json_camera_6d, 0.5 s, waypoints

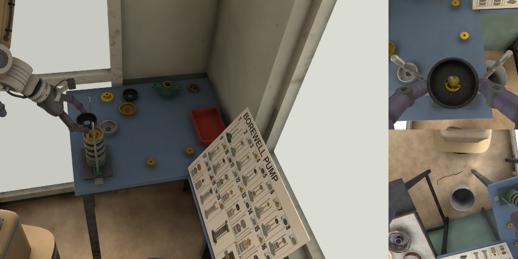R -399 17 779, -11 66 74, 9 -74 67, 126, tips 0 -74 146, 0 74 147. L -312 -26 1145, 50 44 74, 26 74 -62, 51, tips 0 34 146, 0 -34 146. Base. Camera 1080, 11 -66 -75
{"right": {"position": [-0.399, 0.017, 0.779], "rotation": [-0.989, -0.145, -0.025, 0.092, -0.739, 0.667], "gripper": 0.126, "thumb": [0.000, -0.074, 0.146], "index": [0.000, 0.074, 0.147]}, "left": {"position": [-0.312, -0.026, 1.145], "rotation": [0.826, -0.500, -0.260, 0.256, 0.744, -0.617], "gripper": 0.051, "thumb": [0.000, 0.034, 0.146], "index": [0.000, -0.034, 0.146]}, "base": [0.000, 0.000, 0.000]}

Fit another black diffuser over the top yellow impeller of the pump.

{"right": {"position": [-0.399, 0.017, 0.779], "rotation": [-0.989, -0.145, -0.024, 0.092, -0.739, 0.667], "gripper": 0.126, "thumb": [0.000, -0.074, 0.146], "index": [0.000, 0.074, 0.147]}, "left": {"position": [-0.300, -0.020, 1.157], "rotation": [0.826, -0.499, -0.260, 0.256, 0.745, -0.616], "gripper": 0.037, "thumb": [0.000, 0.023, 0.144], "index": [0.000, -0.018, 0.143]}, "base": [0.000, 0.000, 0.000]}
